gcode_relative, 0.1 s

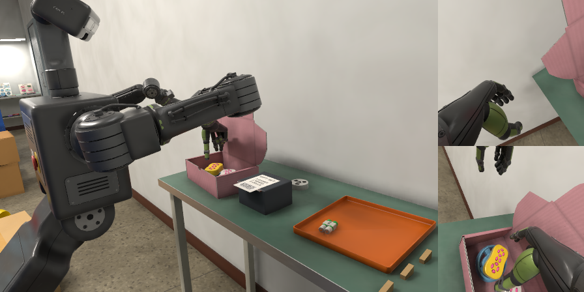R 498 127 106, 0 -1 -100, 84 55 0, 95, tips 16 -8 124, 24 101 126, 6 103 125, -10 40 66, -21 39 59. L 541 373 165, 18 1 -98, -98 -6 -18, 50, tips 15 -15 124, 21 -79 125, 4 -80 125, -12 -80 122, -27 -82 109. Base. Camera -125 -833 435, 54 80 -26, 81 -58 -8

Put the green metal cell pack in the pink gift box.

T1 G91 G1 X-1.1 Y-15.2 Z2.0 A-0.1 B0.1 C-0.5 S81.0
T1 M100 (thumb) -0.9 14.0 1.0
T1 M100 (index) 0.0 -10.4 0.1
T1 M100 (middle) 0.0 -10.8 0.0
T2 G91 G1 X0.1 Y0.5 Z-0.3 A0.0 B0.0 C0.0 S49.5
